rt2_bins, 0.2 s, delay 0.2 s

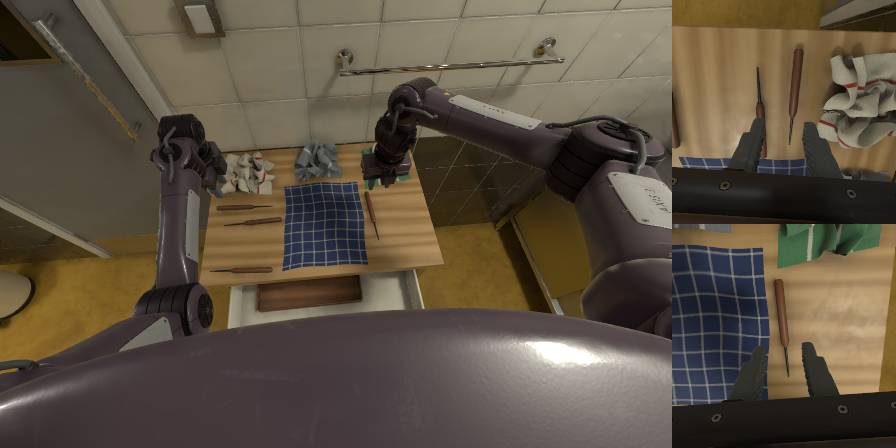R 562 -173 286, 14 0 -99, 4 -100 0, 34. L 599 257 285, 7 0 -100, 99 -8 7, 36. Base. Camera 123 -7 904, 47 -5 -88, -11 -99 0

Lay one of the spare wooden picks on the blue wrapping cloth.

0 131 129 130 128 127 129 177 133 129 129 128 128 128 172 128 128 128
